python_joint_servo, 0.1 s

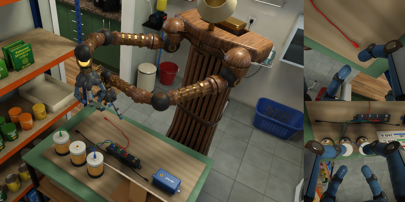R joints 36 95 -75 81 99 -102 -12, 769 -187 441, -3 13 -99, 52 85 9, 56, tips 0 -38 179, 38 0 178, 0 38 179, -38 0 179. L joints -17 78 -90 70 80 -83 -89, 553 -348 142, -1 -4 -100, 100 7 -2, 29, tips 0 24 163, 146 0 158, 0 -24 163, -144 0 159. Torso joints 440. Base. Camera 1339 731 1364, -58 -50 -65, -71 69 11
right.servo_j([0.636, 1.665, -1.305, 1.411, 1.729, -1.772, -0.206])
right.gripper.move(0.056)
right.move_thumb(0.000, -0.038, 0.179)
right.move_index(0.038, 0.000, 0.178)
right.move_middle(0.000, 0.038, 0.179)
right.move_ring(-0.038, 0.000, 0.179)
left.servo_j([-0.293, 1.368, -1.579, 1.218, 1.393, -1.452, -1.550])
left.gripper.move(0.029)
left.move_thumb(0.000, 0.024, 0.163)
left.move_index(0.146, 0.000, 0.158)
left.move_middle(0.000, -0.024, 0.163)
left.move_ring(-0.144, 0.000, 0.159)
torso.move(0.440)
base.move(0.000, 0.000, 0.000)

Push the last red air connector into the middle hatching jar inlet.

right.servo_j([0.633, 1.666, -1.305, 1.409, 1.729, -1.772, -0.205])
right.move_thumb(0.000, -0.037, 0.179)
right.move_index(0.039, 0.000, 0.178)
right.move_ring(-0.037, 0.000, 0.179)
left.servo_j([-0.407, 1.357, -1.592, 1.066, 1.389, -1.448, -1.582])
left.gripper.move(0.028)
left.move_thumb(0.000, 0.024, 0.162)
left.move_index(0.146, 0.000, 0.157)
left.move_ring(-0.148, 0.000, 0.156)
